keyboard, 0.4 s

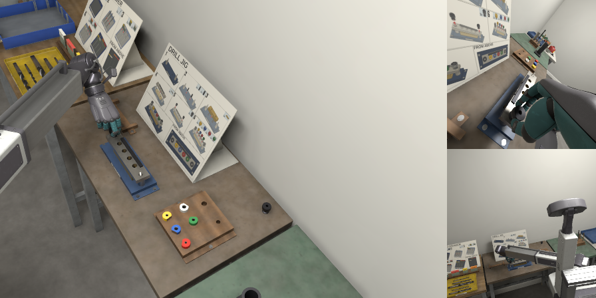R -290 998 1008, 0 100 1, 61 0 -80, 22, tips 16 29 122, 24 66 123, 6 65 122, -8 28 64, -17 31 56. Base. Camera 1093, 6 72 69, 100 -9 0

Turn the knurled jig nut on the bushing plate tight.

> d1 e11 x15
